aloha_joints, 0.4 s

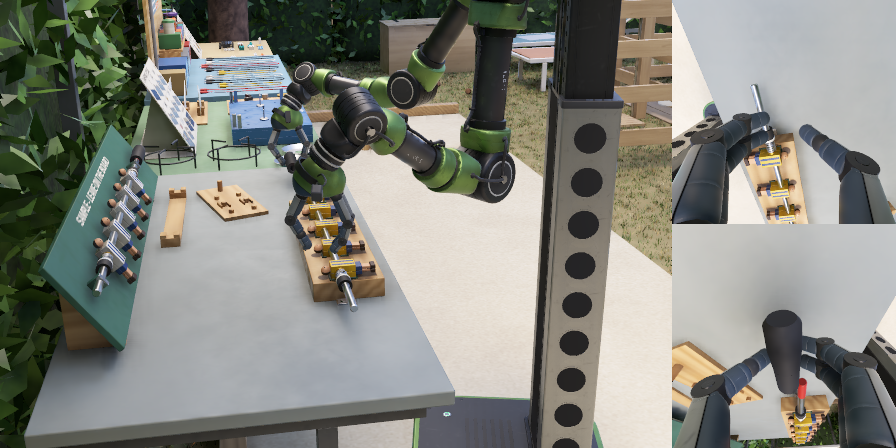R joints 31 26 68 41 -79 138, 598 -406 883, -10 33 -94, -96 -27 0, 27, tips 0 -21 144, 12 23 146, -12 23 146. L joints 46 -2 126 28 -94 143, 382 460 986, 0 0 -100, 100 0 0, 32, tips 0 25 145, 12 -24 147, -12 -24 147. Torso joints 680. Base. Camera 174 1783 1514, 13 -93 -35, -99 -13 -3
[0.811, -0.028, 2.202, 0.490, -1.636, 2.502, 0.26, 0.000, 0.025, 0.145, 0.012, -0.024, 0.147, -0.012, -0.024, 0.147, 0.537, 0.461, 1.192, 0.724, -1.380, 2.415, 0.21, 0.000, -0.021, 0.144, 0.012, 0.023, 0.146, -0.012, 0.023, 0.146, 0.680, 0.000, 0.000, 0.000]

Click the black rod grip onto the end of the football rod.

[0.811, -0.027, 2.201, 0.490, -1.635, 2.502, 0.25, 0.000, 0.025, 0.145, 0.012, -0.024, 0.147, -0.012, -0.024, 0.147, 0.561, 0.420, 1.225, 0.744, -1.414, 2.395, 0.09, 0.000, -0.004, 0.137, 0.012, 0.006, 0.140, -0.012, 0.005, 0.140, 0.680, 0.000, 0.000, 0.000]
